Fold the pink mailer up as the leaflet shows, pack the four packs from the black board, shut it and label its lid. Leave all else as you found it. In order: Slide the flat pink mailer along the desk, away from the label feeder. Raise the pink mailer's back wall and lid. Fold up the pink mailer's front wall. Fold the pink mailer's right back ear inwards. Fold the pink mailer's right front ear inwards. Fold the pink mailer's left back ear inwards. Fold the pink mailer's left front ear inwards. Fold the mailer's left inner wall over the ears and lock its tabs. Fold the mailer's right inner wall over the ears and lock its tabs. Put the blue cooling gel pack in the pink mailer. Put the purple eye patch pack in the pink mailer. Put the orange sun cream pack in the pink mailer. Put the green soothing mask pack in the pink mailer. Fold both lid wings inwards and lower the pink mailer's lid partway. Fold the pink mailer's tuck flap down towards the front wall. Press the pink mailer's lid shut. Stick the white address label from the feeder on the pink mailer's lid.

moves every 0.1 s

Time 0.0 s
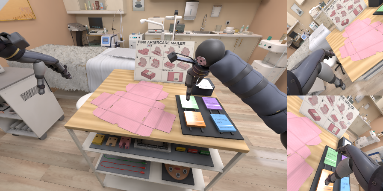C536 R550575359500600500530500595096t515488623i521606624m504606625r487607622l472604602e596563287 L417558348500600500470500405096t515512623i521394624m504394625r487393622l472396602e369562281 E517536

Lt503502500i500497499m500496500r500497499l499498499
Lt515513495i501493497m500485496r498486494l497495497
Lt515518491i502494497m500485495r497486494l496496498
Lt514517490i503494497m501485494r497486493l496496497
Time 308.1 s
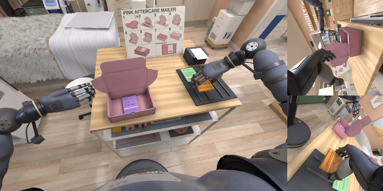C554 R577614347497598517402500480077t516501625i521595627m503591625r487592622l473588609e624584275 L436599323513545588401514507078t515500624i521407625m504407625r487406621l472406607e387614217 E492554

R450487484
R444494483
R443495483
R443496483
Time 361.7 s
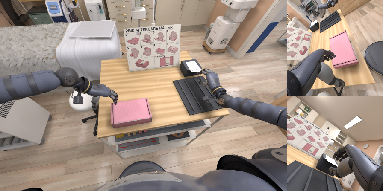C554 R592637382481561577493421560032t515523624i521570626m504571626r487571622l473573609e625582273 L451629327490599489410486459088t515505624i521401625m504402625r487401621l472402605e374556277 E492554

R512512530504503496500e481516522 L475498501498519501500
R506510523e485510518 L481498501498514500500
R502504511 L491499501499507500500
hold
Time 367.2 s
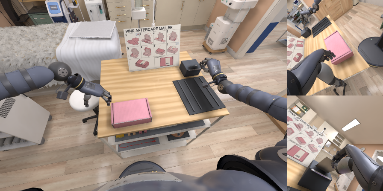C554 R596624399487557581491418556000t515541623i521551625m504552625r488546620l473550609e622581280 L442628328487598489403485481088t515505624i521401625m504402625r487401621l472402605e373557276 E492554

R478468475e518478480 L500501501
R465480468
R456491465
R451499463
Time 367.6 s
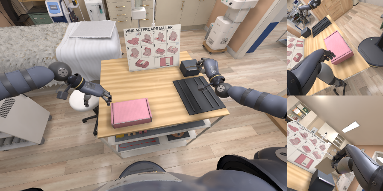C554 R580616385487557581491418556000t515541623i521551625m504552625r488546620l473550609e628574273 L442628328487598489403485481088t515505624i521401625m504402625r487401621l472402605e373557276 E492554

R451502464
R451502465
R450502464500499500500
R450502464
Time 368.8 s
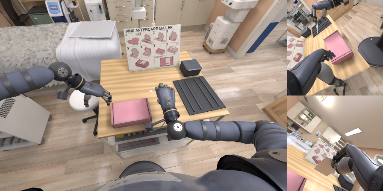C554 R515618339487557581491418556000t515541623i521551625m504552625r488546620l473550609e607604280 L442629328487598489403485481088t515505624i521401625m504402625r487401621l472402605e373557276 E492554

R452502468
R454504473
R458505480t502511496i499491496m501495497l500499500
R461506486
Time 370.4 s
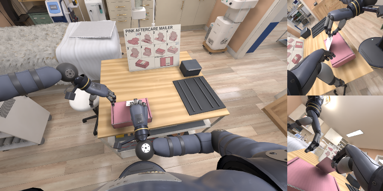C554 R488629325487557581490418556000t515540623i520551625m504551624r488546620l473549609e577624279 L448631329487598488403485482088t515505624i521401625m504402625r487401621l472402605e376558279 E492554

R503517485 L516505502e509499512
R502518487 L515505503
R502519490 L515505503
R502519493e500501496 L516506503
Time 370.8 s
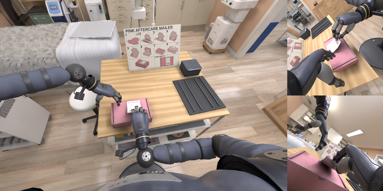C554 R488636320487557581490418556000t515540623i520551625m504551624r488546620l473549609e578626275 L455633330487598489403485481088t515505624i521401625m504402625r487401621l472402605e380558284 E492554

R501516496 L516506503
R500511499 L519506503
L525507504
L529508505
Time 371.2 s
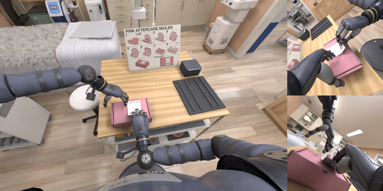C554 R489640319487557581490418556000t515540623i520551625m504551624r488547620l473549609e578626274 L462635331487598488403485481088t515505624i521401625m504402625r487401621l472402605e385560290 E492554

L530509506
L525511505
L516513503e513503510
Rt501510497 L508514501e510504507
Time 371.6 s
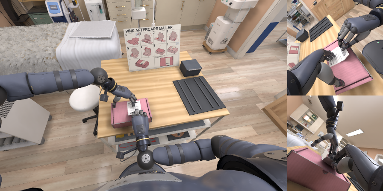C554 R488640319487557581490418556000t515540623i520551625m504551624r488547620l473549609e578626274 L473641333486598488403484481088t515505624i521401625m504402625r487401621l472402605e393563296 E492554

L504514501
L502512500
L499511499m499496501
Lm499494502
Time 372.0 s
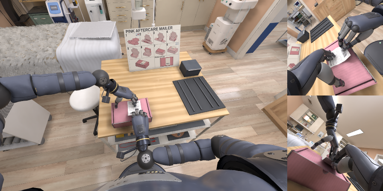C554 R489640320487557581490418556000t515540623i520551625m504551624r488546620l473549609e578626275 L475643334489599490403487481086t515505624i521401625m505407623r487402621l472402605e394564297 E492554

Lm499492502r500499501
hold
Lm498490502
R500501502 Lm498489502
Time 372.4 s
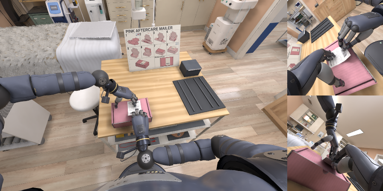C554 R489640320487557581490418556000t515540623i520551625m504551624r488546620l473549609e578626275 L475642334490599491403488481086t515505624i521401625m505407624r487402622l472402605e394565297 E492554

R500501503 Lm498488502r501498500
R500501504 Lm498487502
Lm498486502
L498510500m498484502r500501500
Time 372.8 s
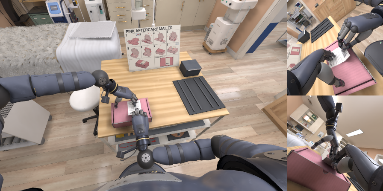C554 R489640320487557581490418556000t515540623i520551625m504551624r488546620l473549609e578626275 L475642334490599491403488481086t515505624i521401625m504407625r488400622l472402605e394565297 E492554

Lm498483501
Rt501508497i500493498m500496498 Lm498482500
R500500503t500503499i500498499m500499499 Lm498482500
R500499503t500499500i500501500m500501500r500501500l500501500 Lm498481499
R500499503t500498500i500502500m500502500r500503500l500503500 Lm497480499
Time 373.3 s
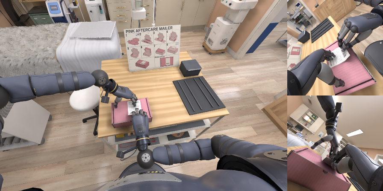C554 R489640320487557581490418556000t515540624i520552625m504552624r488547620l473549609e578626275 L475642334490599491403488481086t515505624i521401625m504406625r488401622l472402605e394565297 E492554

R500499503t500497500i500503500m500503500r500504500l500504500
R500499503t500496500i500505500m500505500r500505500l500505500 Lm497479499
R501499503t501489500i500511500m500511500r500516501l499515500
R501499503t501487501m500510501l499511500 Lm498478498
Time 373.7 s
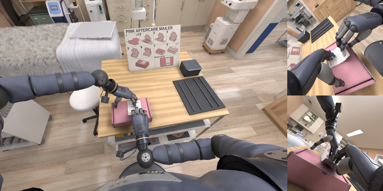C554 R489640320487557581490418556005t514536624i520556625m504556624r488552620l473554609e578626275 L475642334490599491403488481087t515505624i521401625m504405625r488401622l472402605e394565297 E492554

R501499503t501488501i501507501m500507501r500510501l500507500
Rt501492501r500504500l500505500 Lm498478498
Rt501496500 Lm498478498
Rm500501500r500501500
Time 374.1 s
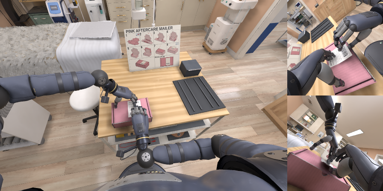C554 R489639321487557581490418556028t515522625i521565626m504565625r487565621l472567609e579626275 L475642334490599491403488481089t515505624i521401625m504401625r488401622l472402605e394565296 E492554

Rt500501500 Lm498481498
Rt500502500
Rt500503500 Lm498483498
Rt500503500 Lm498484499
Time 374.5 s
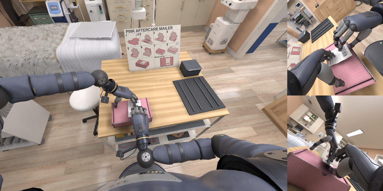C554 R489639321487557581490418556027t515523624i521565626m504565625r487566621l472568609e579626275 L474642334490599491403488481090t515505624i521401625m504399625r488401622l472402605e394565296 E492554

Rt500503500
hold
Rt500502500 Lm499485499
Lm499486500
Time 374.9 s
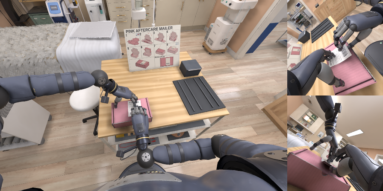C554 R489639321487557581490418556024t515526624i521565626m504566625r487566621l472568609e579626275 L474642334490599491403488481090t515505624i521401625m504399625r488401622l472402605e394565296 E492554

hold
R502501501t500501500
R502501497 Lm499487500
R503501492
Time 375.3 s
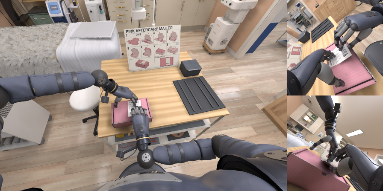C554 R489639320487557581490418556023t516527625i521565626m504566625r487566621l472568609e579626275 L475642334490599491403489481089t515505624i521401625m504400625r488401622l472402605e394565296 E492554

R503500488
R504499484 Lm497489500
R504497479
R503496474t501499499e502503491 Lm496494501
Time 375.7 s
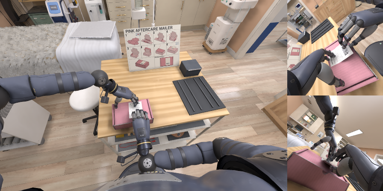C554 R490639315487557581490418556022t514528625i521565626m504566625r487566621l472568609e579627271 L475642334491599491402489482092t515505624i521401625m508394625r488401622l472402605e393565296 E492554

R504496476t500501500 Lm495497501
R504498482t500501500 Lm495500501
R503499492 Lm494502501
Lm494503502
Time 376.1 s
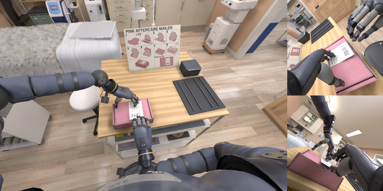C554 R491637305486557581490418556022t515528624i521565626m504566625r487566621l472568609e580628268 L475642334491599491402489482092t515505624i521401625m506394624r488401622l472402605e393565296 E492554

R500501502 Lm494504502
Lm494505502
Lm494506502
R500501503 Lm494507502
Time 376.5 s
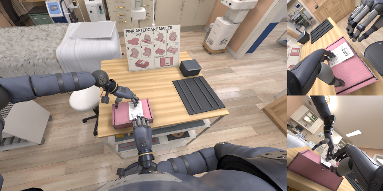C554 R491637305487557581490418556022t515528624i521565626m504566625r487566621l472568609e580628268 L475642334491599491402489482091t515505624i521401625m505395624r488401622l472402605e394565297 E492554

R499501503 Lm495508503
Lm495509503
R498501503 Lm495510503
Lm495511502
Lm495511502
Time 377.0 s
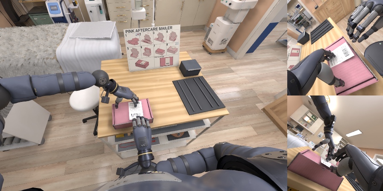C554 R491637305486557581491418556022t515528624i521565626m504566625r487566621l472568609e579628268 L475642334491599491402489483091t515505624i521401625m504397625r488401622l472402605e393565297 E492554

Lm496512502
R506500503 L493506502m497512502
R516499504 L493498501m497512502
R522498504 L496493494m499511502
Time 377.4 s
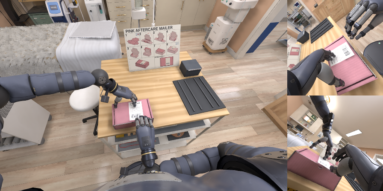C554 R496637305487557581490418556022t515528624i521565626m504566625r487566621l472568609e583627267 L474641333489599489403487482085t515505624i521401625m501408627r487402622l472402605e394564296 E492554

R523498503e522489503 L501489485m499506501
R523497501e522488503 L504489476m501495499
R523497501e522488502 L505492471m501492498
R523497502 L505498473m502493498
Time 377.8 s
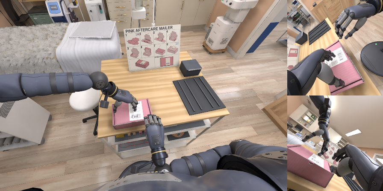C554 R505635306486557581490418556022t515528624i521565626m504566625r487566621l472568609e593622268 L476637323487599489403485481087t515505624i521401625m502404626r488401622l472402605e391560295 E492554

R523497503 L504504479m502496499
R523498503 L503509487
R523498503 L501512494
R523497502 L500514498
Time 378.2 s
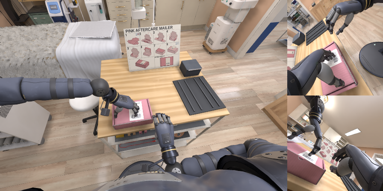C554 R515634307486557581490418556022t515528624i521565626m504566625r487566621l472568609e602615267 L477641318487598489403485481088t515505624i521401625m504402625r488401622l472402605e390561294 E492554

R523497502 L500515499e503504502
R516498501 L500511499e503502502
R507500501
Lm500497502
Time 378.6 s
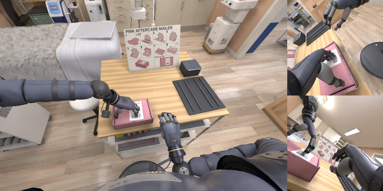C554 R521634308486557581490418556022t515528624i521565626m504566625r487566621l472568609e608611267 L477643319489599490403487481087t515505624i521401625m504404624r488402622l472402605e390562294 E492554

Lm500496502r500499499
Lm500495502
hold
Lm500494502
Lm500493502
Lm500493503
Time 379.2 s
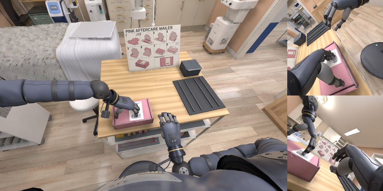C554 R521634308487557581490418556022t515528624i521565626m504566625r487566621l472568609e608611267 L477643319489599491403488481087t515505624i521401625m504404624r488401621l472402605e390563294 E492554

R500500500 Lm500492503
hold
R501500501 Lm500491501
Lm501490501
hold
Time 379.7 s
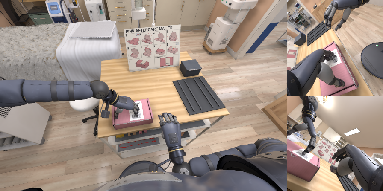C554 R521633307487557581490418556022t515528624i521565626m504566625r487566621l472568609e609611267 L477642319490599491403488481087t515505624i521401625m504404626r488401621l472402605e390562294 E492554

L498508499m500489501
L499502499m500489501
L500497498
L502495496m500490499
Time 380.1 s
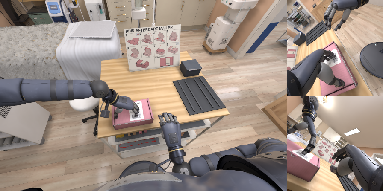C554 R521633307487557581490418556022t515528624i521565626m504566625r487566621l472568609e609610266 L477641317488599489403486481092t515505624i521401625m504395627r488401621l472402605e390562293 E492554

L504495493m500495499
L504500492m500505499
L503506494m500508499
L501511497m500507499
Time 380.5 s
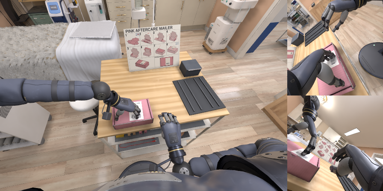C554 R521633307487557581490418556022t515528624i521565626m504566625r487566621l472568609e609610266 L478642315487599489403485481089t515505624i521401625m504399625r488401621l472402605e391562294 E492554

L500511500
L499509500m500502501
L497508499
L497508499m499500502
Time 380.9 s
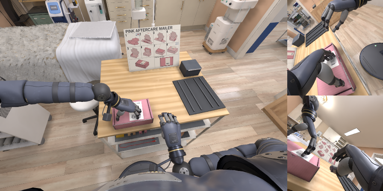C554 R521633307487557581490418556022t515528624i521565626m504566625r487566621l472568609e608610267 L479643315489599490403487481088t515505624i521401625m504402624r488401621l472402605e391563294 E492554

Lm499500502
Lm499500503
hold
R502500502t500494500i500506500m500505500r500506500l500506500 L497504500m499499503
R509500504501500500500t500486500i500514500m500514500r500514500l500514500 L496494500
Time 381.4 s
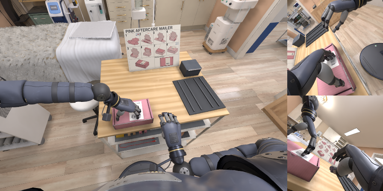C554 R522633308486557581490418556028t515525624i521568626m504569625r487569621l472571609e609610267 L479642315489599490403487481088t515505624i521401625m504401626r488401621l472402605e390563294 E492554

R516501506502500501500t500482500i500518499m500515500r500514501l500515500 L495482500
R518501506503500501500m500513500r500512500l501510500e513485502 L491471501e492480495
R519500504503500500500i500506500r500507500e513485502 L481470501m501500499e485479488
R519500504503500500500l500503500 L465477502
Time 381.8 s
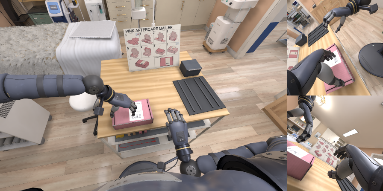C554 R530633309486554583491416553059t515510624i521584625m504584625r487584622l473585609e614604266 L472631315487599489403485482088t515505624i521401625m504401626r488401621l472402605e386556291 E492554

R518500505503500500500 L452484503r500500501
R517500506503500500500 L447487504m500500499
R518501505502500501500 L447489504
R519501505503500501500 L448489504e477495466
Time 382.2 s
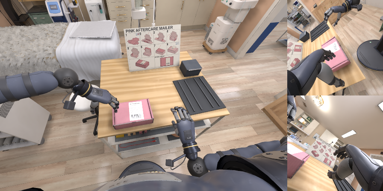C554 R538633312485550585492413549060t515509624i521584626m504584625r487585622l473587609e620598265 L450626317487599489403485481088t515505624i521401625m504402625r488401622l472402605e374554276 E492554

R520500505 L449489503e480495467
R519500505503500500500 L449489503e484496468
R516501505 L454490503e488498474
R509500503 L474494502e494498486
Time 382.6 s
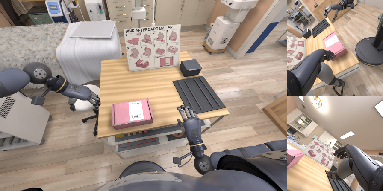C554 R544633314485547587492412546060t515509624i521584626m504584625r487585622l473587609e623592264 L431621319487599489403485481088t515505624i521401625m504401625r488401622l472402605e366553263 E492554

R503500501 L492498501
hold
hold
hold
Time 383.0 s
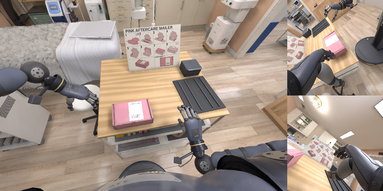C554 R545633314485547587492412546060t515509624i521584626m504584625r487585622l473587609e624591264 L429621319487598489403485481088t515505624i521401625m504401625r488401622l472402605e366552262 E492554

hold
R499500498
hold
hold
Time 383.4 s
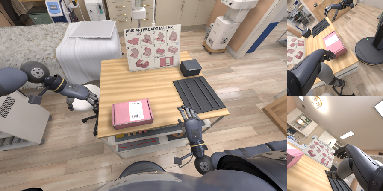C554 R545633313485547587492412546060t515509624i521584626m504584625r487585622l473587609e624592264 L429621319487598489403485481088t515505624i521401625m504401625r488401622l472402605e366552262 E492554

hold
hold
hold
hold
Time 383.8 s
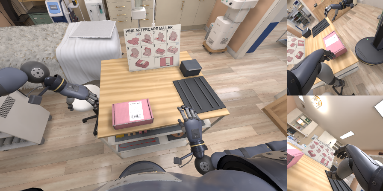C554 R545633313485547587492412546060t515509624i521584626m504584625r487585622l473587609e624592264 L430621319487598489403485481088t515505624i521401625m504401625r488401622l472402605e366552262 E492554

hold
hold
hold
hold
